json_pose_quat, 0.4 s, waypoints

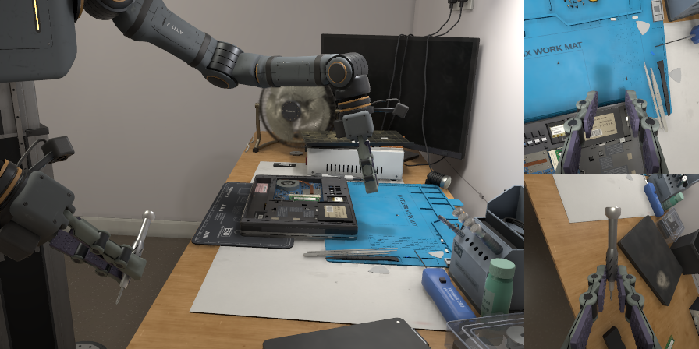R 621 -10 156, 18 71 -69, 81 29 52, 13. L 512 564 115, 28 9 -96, 60 -79 10, 38. Camera 1118 -200 427, -75 59 -30, 62 78 0
{"right": {"position": [0.621, -0.010, 0.156], "rotation": [0.104, -0.455, -0.797, -0.383], "gripper": 0.013}, "left": {"position": [0.512, 0.564, 0.115], "rotation": [0.005, 0.936, 0.321, 0.147], "gripper": 0.038}}

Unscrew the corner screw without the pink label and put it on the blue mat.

{"right": {"position": [0.626, -0.011, 0.158], "rotation": [0.056, -0.356, -0.845, -0.395], "gripper": 0.000}, "left": {"position": [0.535, 0.447, 0.137], "rotation": [0.100, 0.960, 0.231, 0.125]}}
